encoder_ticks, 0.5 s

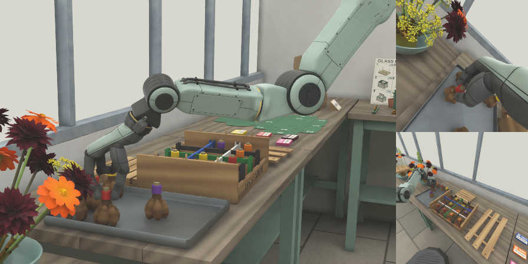R joints -10 32 66 -22 -67 38, 783 70 84, 0 0 -100, 91 -41 0, 18, tips 19 36 149, 31 73 150, 8 73 150, -14 48 80. Torso joints 715. Base. Camera 776 1284 467, -16 -97 -20, -99 16 1
1934,2413,2795,1803,1284,2475,18,19,36,149,31,73,150,8,73,150,-14,48,80,715,0,0,2048

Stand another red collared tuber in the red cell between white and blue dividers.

1934,2413,2797,1803,1282,2474,1,20,46,147,31,72,149,8,68,148,-13,48,73,715,0,0,2048
